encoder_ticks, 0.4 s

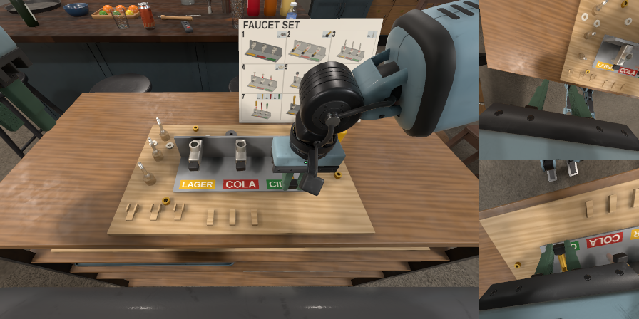R joints 147 29 -120 121 -72 66 81, 401 -114 87, 0 0 -100, -1 100 0, 21. L joints 152 63 -100 114 -65 104 -127, 408 316 253, 0 0 -100, 0 -100 0, 40. Torso joints 417. Base. Head 0 51. Camera 184 0 438, 63 0 -78, 0 -100 0
3717,2376,684,3426,1225,2795,2969,21,3780,2761,915,3340,1306,3234,600,40,417,0,0,2048,2047,2629

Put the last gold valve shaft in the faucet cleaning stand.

3710,2374,686,3402,1228,2801,2950,0,3780,2760,915,3340,1306,3234,600,40,417,0,0,2048,2047,2629
